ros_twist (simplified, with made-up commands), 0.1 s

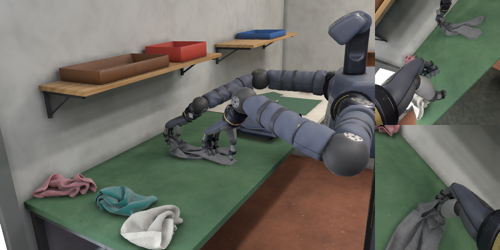R 766 -110 57, 17 0 -99, 99 0 17, 0, tips 15 52 119, 21 62 126, 2 57 124, -12 53 122, -28 55 109. L 460 289 193, 0 0 -100, -82 58 0, 52, tips 15 -13 124, 21 -80 125, 4 -80 125, -13 -81 122, -27 -83 109. Base. Camera 271 1321 647, 27 -91 -32, -96 -26 -5

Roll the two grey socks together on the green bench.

right_twist: {linear: {x: 0.081, y: 0.003, z: -0.027}, angular: {x: 0.01, y: -0.05, z: 0.01}}
right_gripper: {position: 0.000}
right_thumb: {thumb_x: 0.000, thumb_y: 0.000, thumb_z: 0.000}
right_index: {index_x: 0.000, index_y: 0.000, index_z: 0.000}
right_middle: {middle_x: 0.000, middle_y: 0.000, middle_z: 0.000}
right_ring: {ring_x: 0.000, ring_y: 0.000, ring_z: 0.000}
right_little: {little_x: 0.000, little_y: 0.000, little_z: 0.000}
left_twist: {linear: {x: 0.000, y: 0.000, z: 0.000}, angular: {x: 0.00, y: 0.00, z: 0.00}}
left_gripper: {position: 0.052}
left_thumb: {thumb_x: 0.000, thumb_y: 0.000, thumb_z: 0.000}
left_index: {index_x: 0.000, index_y: 0.000, index_z: 0.000}
left_middle: {middle_x: 0.000, middle_y: 0.000, middle_z: 0.000}
left_ring: {ring_x: 0.000, ring_y: 0.000, ring_z: 0.000}
left_little: {little_x: 0.000, little_y: 0.000, little_z: 0.000}
cmd_vel: {linear: {x: 0.000, y: 0.000}, angular: {z: 0.00}}
